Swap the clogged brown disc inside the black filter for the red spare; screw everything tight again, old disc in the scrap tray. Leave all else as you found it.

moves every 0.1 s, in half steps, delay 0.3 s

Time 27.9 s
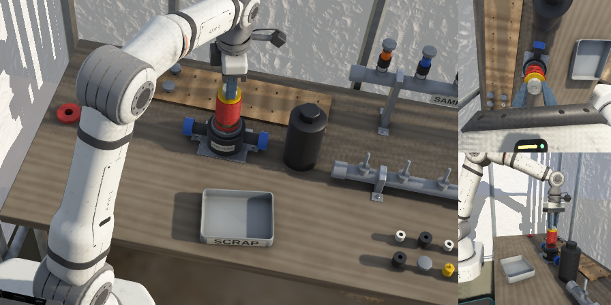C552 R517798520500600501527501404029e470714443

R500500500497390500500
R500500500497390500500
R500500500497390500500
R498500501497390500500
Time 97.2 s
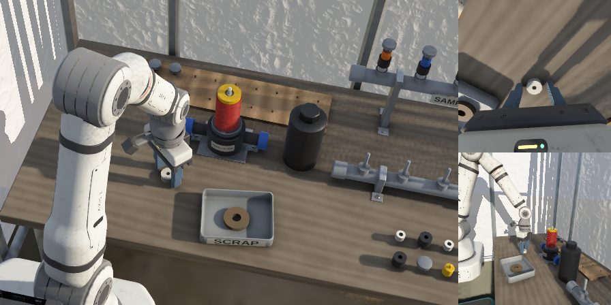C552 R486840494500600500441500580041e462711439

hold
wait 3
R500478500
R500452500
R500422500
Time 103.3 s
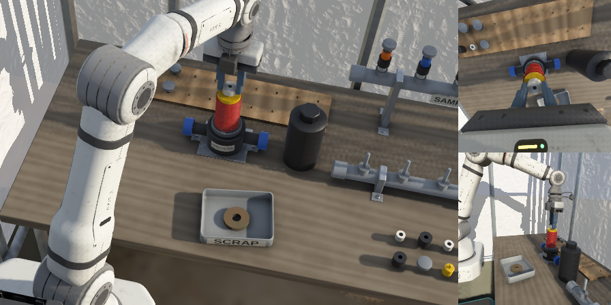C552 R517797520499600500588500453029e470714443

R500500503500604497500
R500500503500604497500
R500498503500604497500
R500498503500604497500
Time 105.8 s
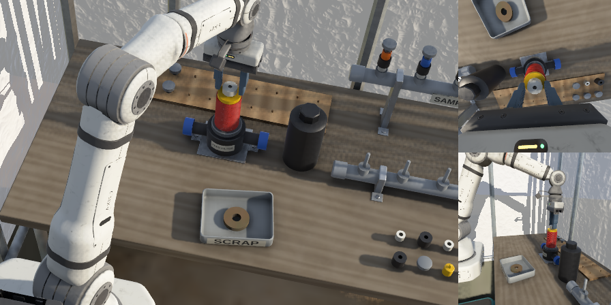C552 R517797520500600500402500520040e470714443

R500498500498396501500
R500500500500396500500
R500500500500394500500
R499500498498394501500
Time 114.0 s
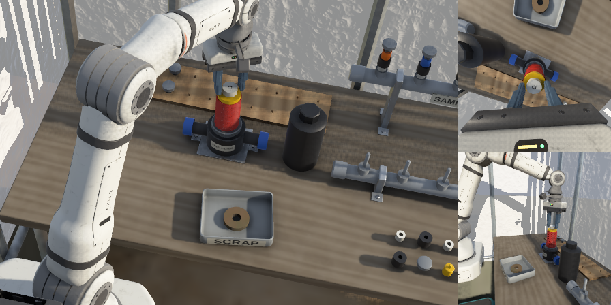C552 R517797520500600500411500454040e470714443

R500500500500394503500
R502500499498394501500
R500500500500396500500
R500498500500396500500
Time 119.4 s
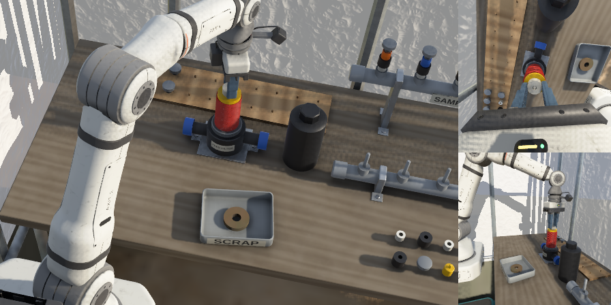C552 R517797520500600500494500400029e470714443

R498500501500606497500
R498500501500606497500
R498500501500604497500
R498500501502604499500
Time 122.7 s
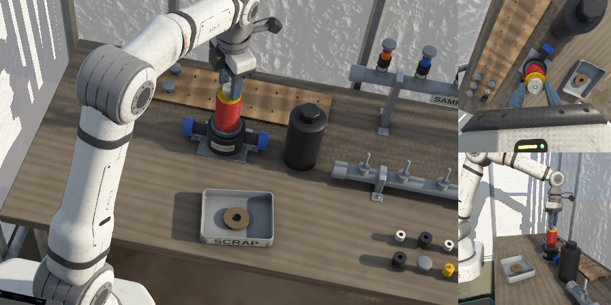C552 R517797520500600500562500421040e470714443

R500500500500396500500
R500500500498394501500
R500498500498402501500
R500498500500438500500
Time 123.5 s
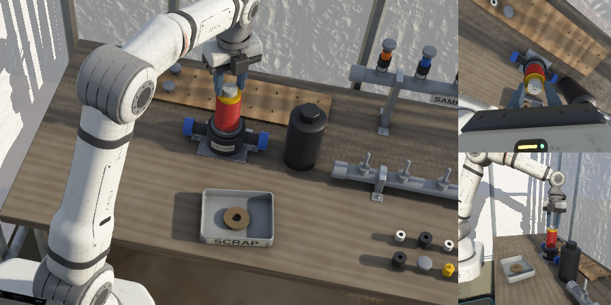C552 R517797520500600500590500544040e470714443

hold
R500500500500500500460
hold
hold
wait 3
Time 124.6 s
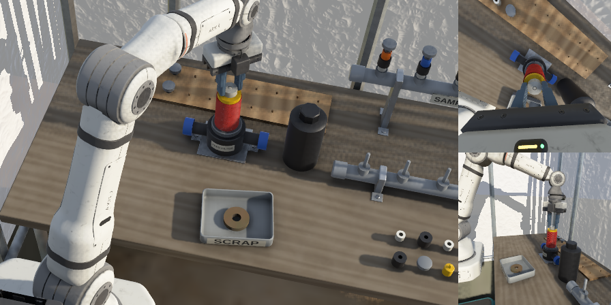C552 R517797520500600500590500543029e470714443

R499500498500598500500
R499500498502600499500
R497500500500600497500
R497500500499600498500
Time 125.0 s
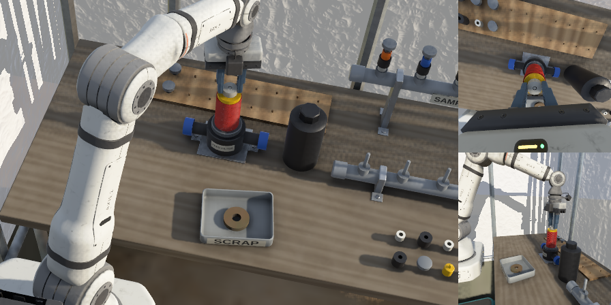C552 R517798520500600500599500489029e470714444

R497500500500598500500
R497500500499598498500
R497498500499596498500
R497498500500580497500
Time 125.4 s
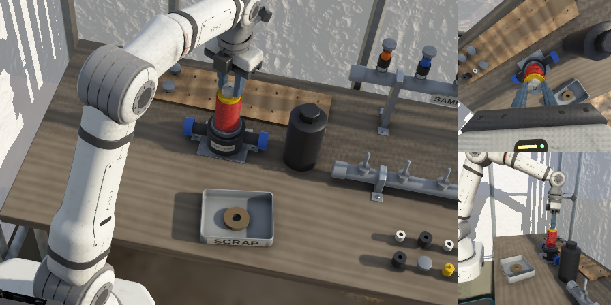C552 R517798520500600500566500425029e470714444

R496498501500560497500
R496498501500550500500
R496498501500550500500
R497498502500550500500
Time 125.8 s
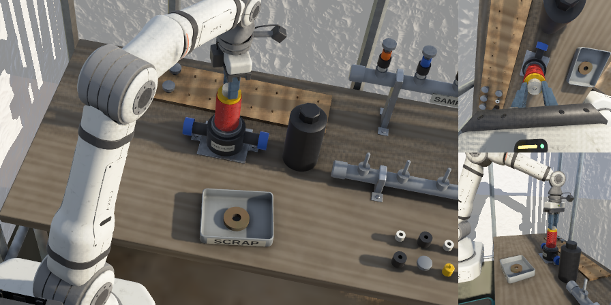C552 R518798520500600500510500400029e470714443

R497498502500548500500
R497498502500548500500
R497498502500548500500
R497498502500538500500
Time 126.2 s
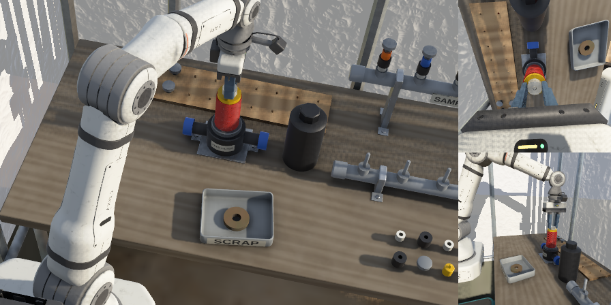C552 R518798520500600500474500404029e470714444

R497498502500528500500
R497498502500522500500
R497498502500522500500
R497498502502522499500
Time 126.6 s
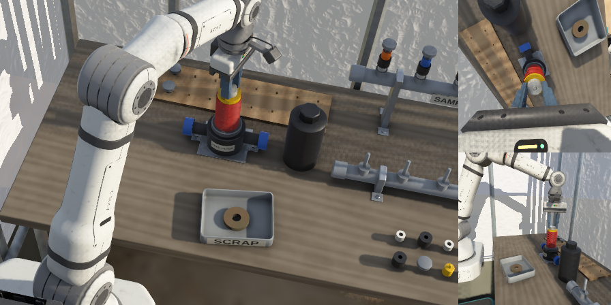C552 R518798519500600500446500416029e470714444

R497498502502522499500
R497498502500522500500
R498498504500524500500
R500500500500494500500
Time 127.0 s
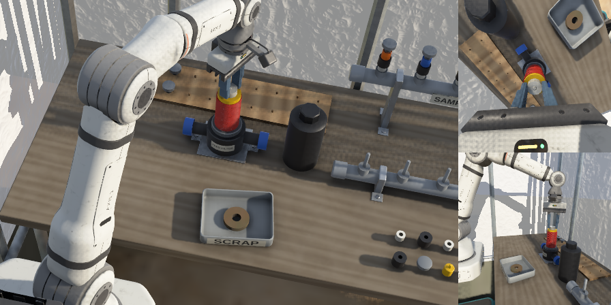C552 R517798519500600500434500425029e470714443

hold
hold
hold
hold
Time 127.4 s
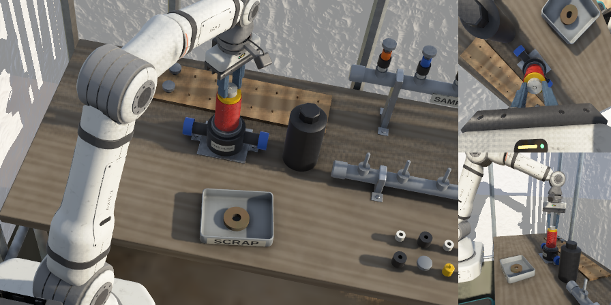C552 R517798520500600500432500427029e470714444

R500500500500500500533
hold
hold
hold
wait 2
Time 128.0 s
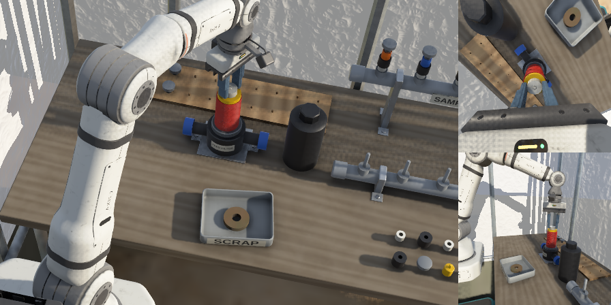C552 R517798520500600500432500427039e470714444

hold
hold
hold
hold
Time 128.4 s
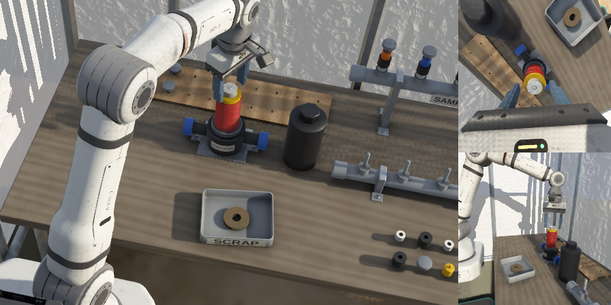C552 R517798520500600500432500427062e470714444

R502480499500480500500
R502462499500460500500
R508454497500446500500
R521460495500438500500
R539474492500434500500
R557488487498430501500
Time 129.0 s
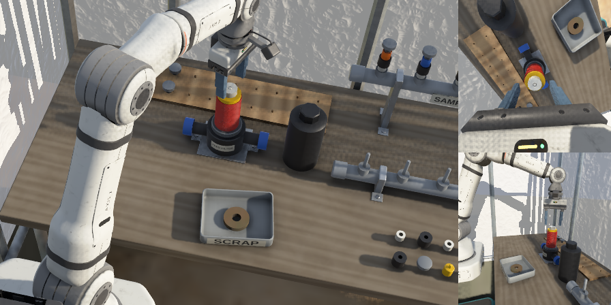C552 R518791519500600500453500412062e470714442

R577496484498416501500
R595498482498402501500
R600500478498396501500
R600502478500396500500
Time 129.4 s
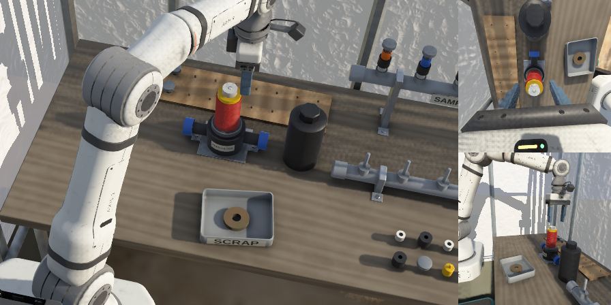C552 R530787517500600500506500400062e475716443

R588502482500404500500
R574504484500416500500
R554516489500426500500
R537526493500434500500
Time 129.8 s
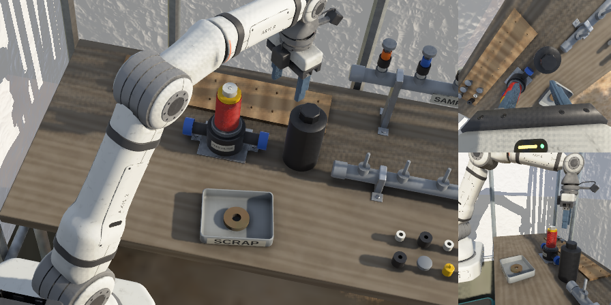C552 R551788513500600500572500431062e486721447

R518530497499450498500
R506526498499466498500
R499514498500482500500
R500504500
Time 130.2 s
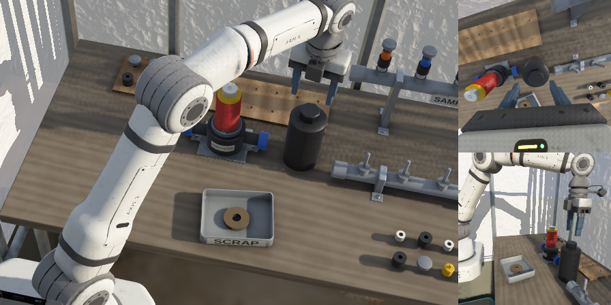C552 R560792511500600500596500472062e492724448

hold
hold
R500518500
R500534500
R500540500
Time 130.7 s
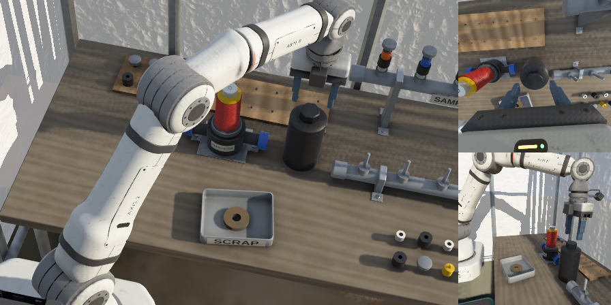C552 R560794511500600500598500480062e492724449

R499534498
R499526498
R500516500
R500508500
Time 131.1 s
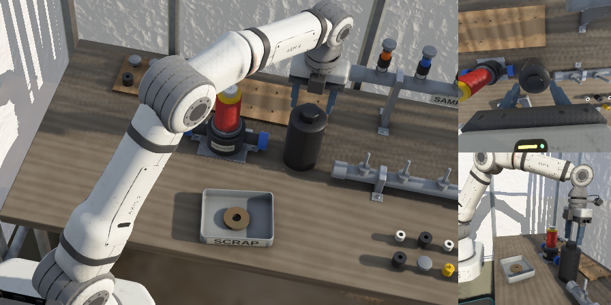C552 R560801511500600500598500480062e493725449

hold
hold
hold
R500500500500500500460
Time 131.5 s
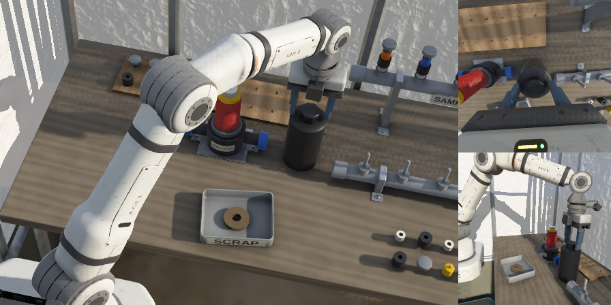C552 R560804511500600500598500480062e493726450

R500500500500500500460
R500500500500500500460
R500498500500500500460
R500498500500500500460
R500500500500500500460
hold
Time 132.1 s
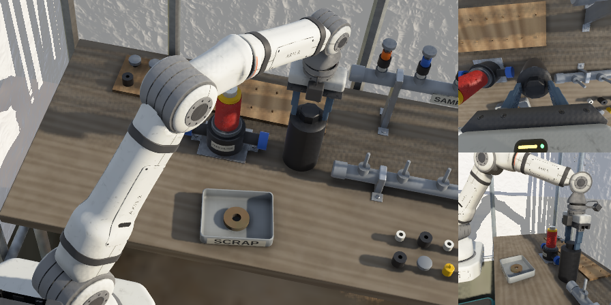C552 R560804511500600500598500480045e493726450

hold
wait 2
R500478500500482500500
R500452500500464500500
R500420500500442500500
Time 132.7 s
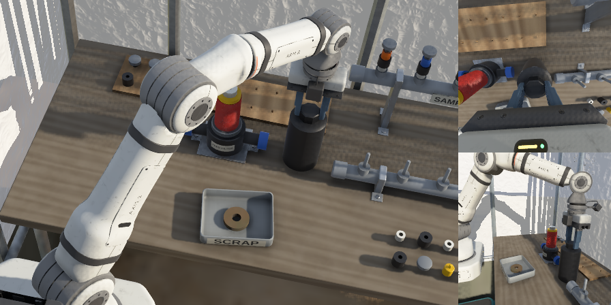C552 R560804511500600500598500480040e493726450

R500398500500424500500
R500384500500412500500
R498382501500410500500
R496388501500412500500
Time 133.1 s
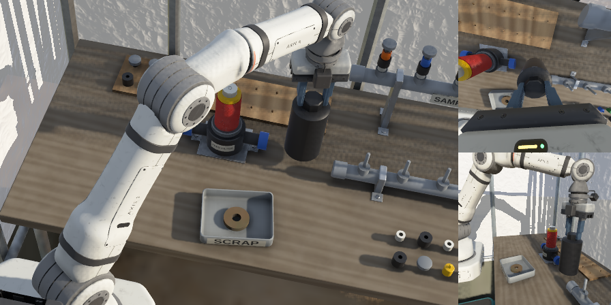C552 R560789511500600500598500520040e491724448

R491398501500414500500
R476416505500414500500
R460432509498414501500
R440450513498414501500
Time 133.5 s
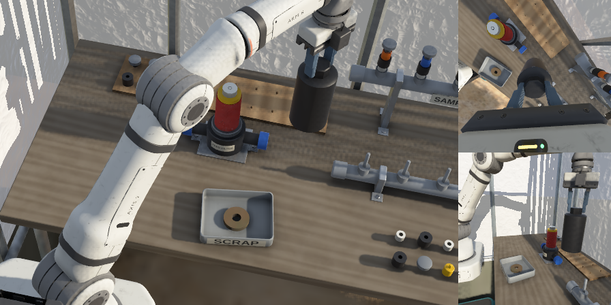C552 R558765511500600500564500577040e492725449

R426468516500414500500
R408482519501414502500
R395492521501414502500
R397498521500418500500
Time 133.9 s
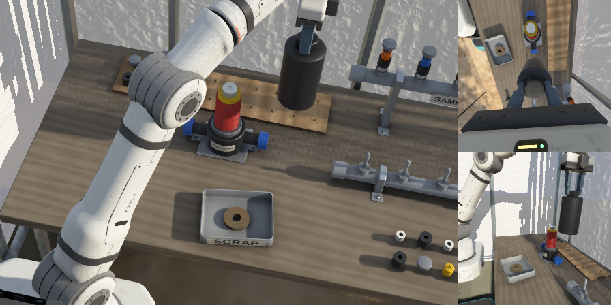C552 R546754514500600500505500600040e485721448

R408498519498426501500
R427504515498442501500
R446510511501458502500
R469518505501474502500
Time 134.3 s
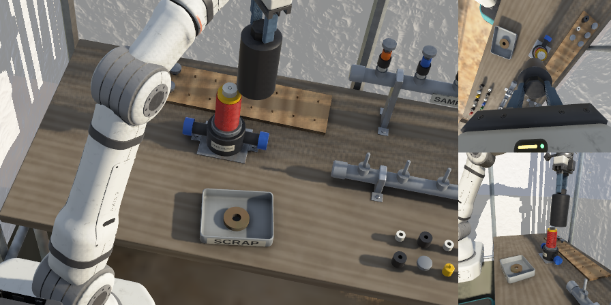C552 R525753518501600500447500585040e473715444

R487522502500488500500
R498516501
hold
hold
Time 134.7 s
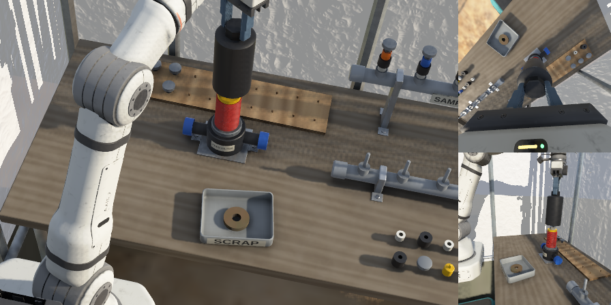C552 R517757520500600500430500571040e469713442

R500498500
R500502500
R500518500
R499540498
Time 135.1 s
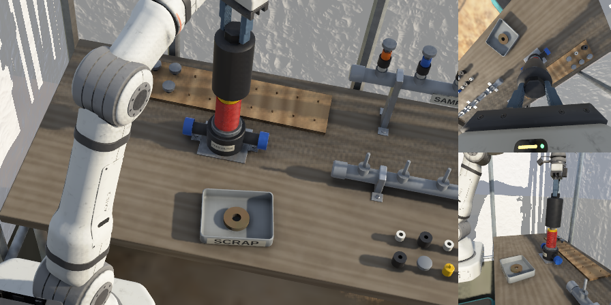C552 R517758520500600500430500571040e469713441

R499560498
R499572498
R500578500
R500576500
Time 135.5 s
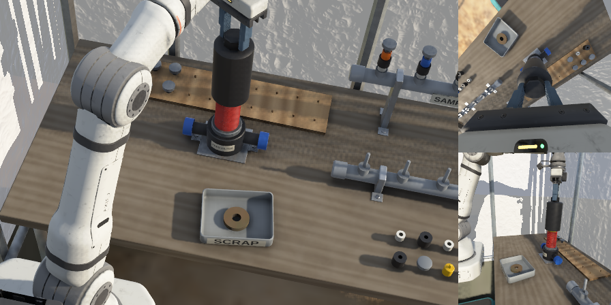C552 R517766520500600500430500571040e468713441

R499560498
R499540498
R500524500
R500516500
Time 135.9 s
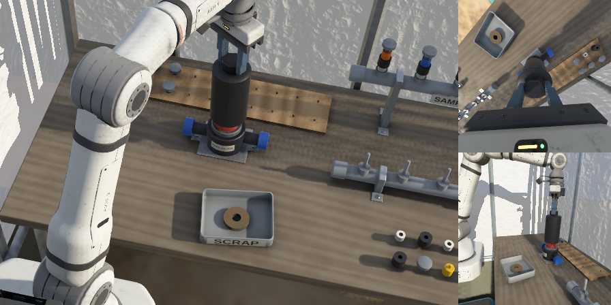C552 R517782520500600500430500571040e468713441

R500512500
R499510498
R499506498
hold
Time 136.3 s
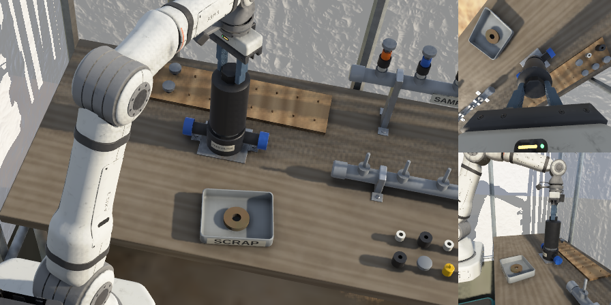C552 R517787520500600500430500572040e469713441

hold
hold
R500500503500506500500
R500500503500542500500
R500500503500582500500
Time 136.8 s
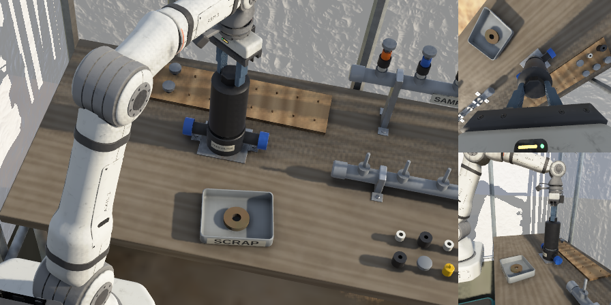C552 R517787519500600500430500572040e469713441

R500500503500600500500
R500500503502604499500
R501500502502606499500
R501500502502606499500
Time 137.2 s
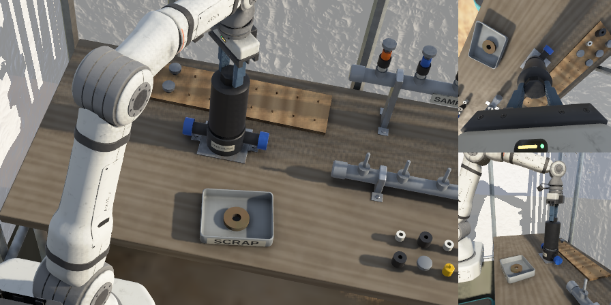C552 R517787520500600500463500593040e469714442

R501500502500604497500
R500500500500604497500
R500500500500604497500
R500500500500604497500
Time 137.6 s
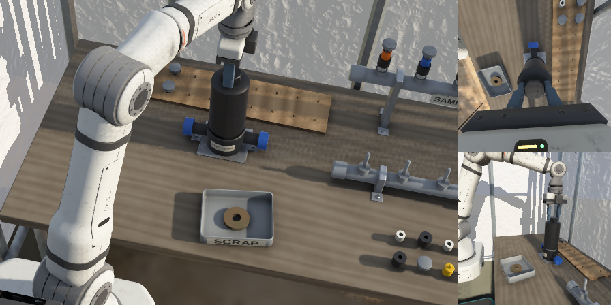C552 R517787520499600500540501592040e469714442

R500500500500604497500
R500500500499604496500
R500500500499604496500
R500500500499604496500
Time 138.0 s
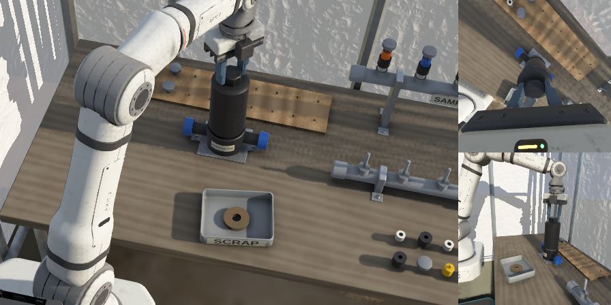C552 R517788520499600500593501538040e469714442

R500500500499604496500
R500500500499602496500
R499500498499602496500
R497500500499604496500
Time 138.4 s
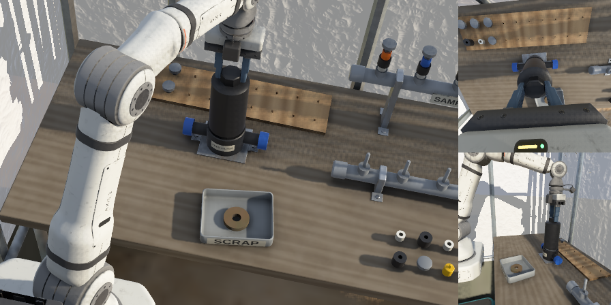C552 R517788520499600500592501462040e469714442

R497500500498604497500
R497500500499604498500
R497500500499604498500
R497500500499604498500
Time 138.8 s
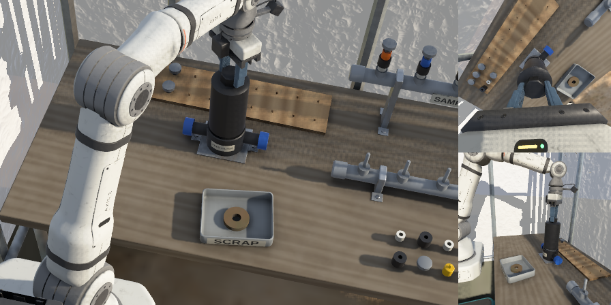C552 R517788520499600501540501408040e469714442

R498500501499604498500
R498500501499604498500
R498500501499604498500
R498500501499604498500
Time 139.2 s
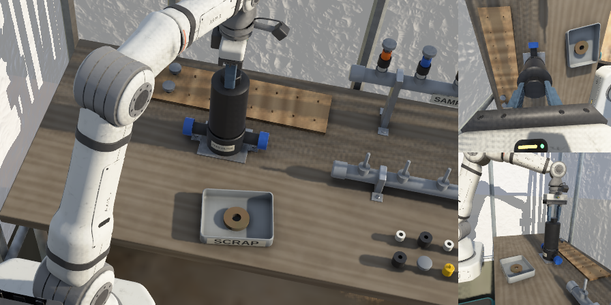C552 R517788520499600501464500407040e469714442

R498500501499604498500
R498500501499604498500
R498500501499604498500
R498500501499596498500
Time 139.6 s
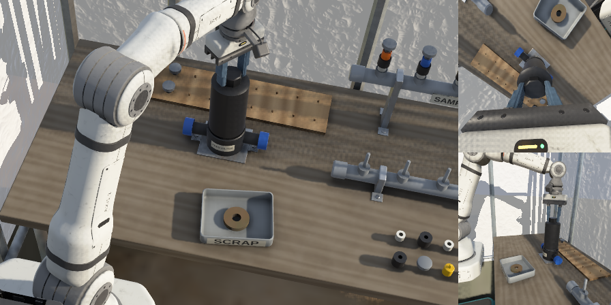C552 R517788519499600501409500459040e469713441

R498500501499560498500
R500498503499522498500
hold
hold
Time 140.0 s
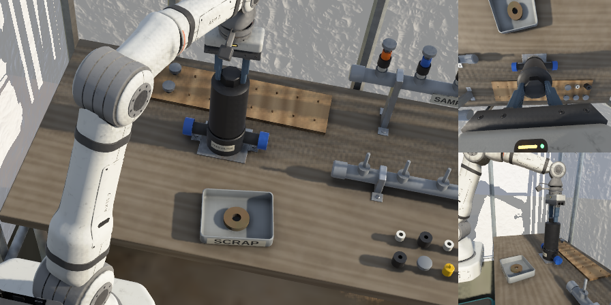C552 R517788519499600501404499529040e469713441

R500498500500500500500
hold
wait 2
R500500500500500500513
hold
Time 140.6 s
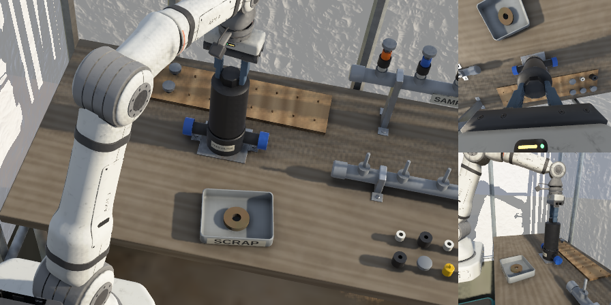C552 R517788519499600501406499533040e469713441

hold
hold
R500500500500496500500
R500500500499464498500
R498500501497422500500
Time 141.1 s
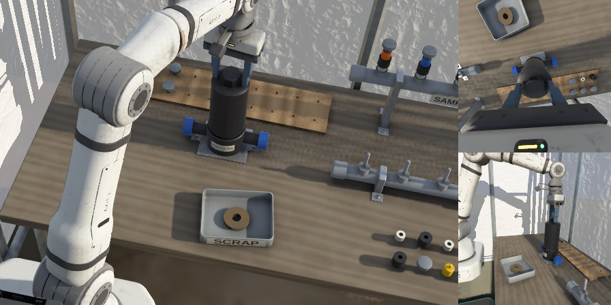C552 R517788519499600501406499533053e469713441

R498498501497400500500
R501500502500396500500
R500500500501394502500
R500500500498394501500
